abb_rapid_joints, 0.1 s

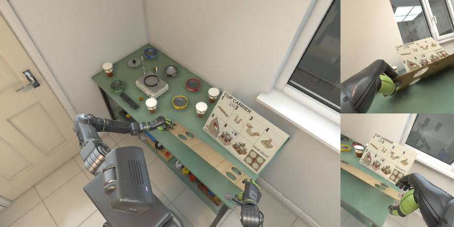R joints 8 62 -7 129 56 -58 37, 440 -245 189, 15 32 -93, 97 13 20, 60, tips 15 10 124, 21 86 126, 4 86 125, -12 86 122, -27 88 109. L joints 26 70 -66 99 68 28 16, 492 272 92, 55 -54 -64, -71 9 -70, 0, tips 15 -40 124, 19 -51 125, 4 -52 125, -13 -47 122, -27 -48 109. Torso joints 433. Base. Camera -12 -273 1266, 40 43 -81, 71 -70 -3
T_ROB_R: MoveAbsJ [7.7,61.7,-7.3,128.6,55.7,-58.1,37.4], vmax, fine, tool0;
T_ROB_R: g_MoveTo 60.2;
T_ROB_R: Set_thumb [15.0,10.5,124.5];
T_ROB_R: Set_index [21.0,85.6,125.5];
T_ROB_R: Set_middle [4.3,85.8,125.1];
T_ROB_R: Set_ring [-12.4,86.2,121.6];
T_ROB_R: Set_little [-27.5,87.7,109.3];
T_ROB_L: MoveAbsJ [26.1,70.4,-65.7,98.6,67.6,27.6,15.6], vmax, fine, tool0;
T_ROB_L: g_MoveTo 0.0;
T_ROB_L: Set_thumb [15.1,-40.1,123.6];
T_ROB_L: Set_index [18.8,-51.5,124.9];
T_ROB_L: Set_middle [4.1,-51.8,124.9];
T_ROB_L: Set_ring [-12.6,-46.6,121.6];
T_ROB_L: Set_little [-26.9,-48.0,108.9];
Set_torso [432.9];
Set_base [0.0,0.0,0.0];

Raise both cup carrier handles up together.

T_ROB_R: MoveAbsJ [-6.6,63.4,2.4,127.5,59.2,-42.8,30.0], vmax, fine, tool0;
T_ROB_R: g_MoveTo 61.7;
T_ROB_R: Set_thumb [15.0,8.6,124.4];
T_ROB_R: Set_index [21.0,85.2,125.6];
T_ROB_R: Set_middle [4.3,85.6,125.2];
T_ROB_R: Set_ring [-12.4,86.0,121.6];
T_ROB_R: Set_little [-27.4,87.6,109.2];
T_ROB_L: MoveAbsJ [26.1,70.4,-65.7,98.7,67.8,27.4,15.4], vmax, fine, tool0;
T_ROB_L: Set_thumb [19.1,-66.0,111.6];
T_ROB_L: Set_index [19.8,-35.5,117.2];
T_ROB_L: Set_middle [4.1,-44.6,121.1];
T_ROB_L: Set_ring [-12.5,-47.5,121.6];
T_ROB_L: Set_little [-27.0,-47.4,108.7];
